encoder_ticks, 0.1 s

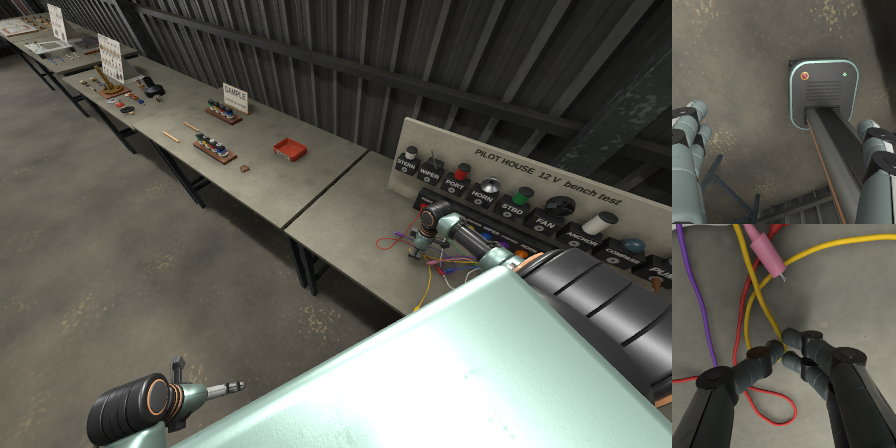R joints -10 44 89 44 -79 -129, 365 -487 45, 0 0 -100, -62 79 0, 0, tips 0 -9 147, 12 6 148, -12 5 147. L joints -33 7 139 7 -105 91, 231 246 132, 0 -1 -100, -9 -100 1, 126, tips 0 75 145, 12 -74 147, -12 -74 147. Torso joints 906. Base. Head -26 53. Camera 116 -35 799, 54 -26 -80, -44 -90 0
1933,2548,3056,2549,1152,580,0,0,-9,147,12,6,148,-12,5,147,1670,2129,3625,2128,851,3081,126,0,75,145,12,-74,147,-12,-74,147,906,0,0,2048,1754,2655

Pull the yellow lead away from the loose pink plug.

1944,2537,3064,2539,1136,585,0,0,-1,143,12,-1,145,-12,-1,145,1669,2127,3626,2125,851,3079,126,0,75,145,12,-74,147,-12,-74,147,906,0,0,2048,1754,2655
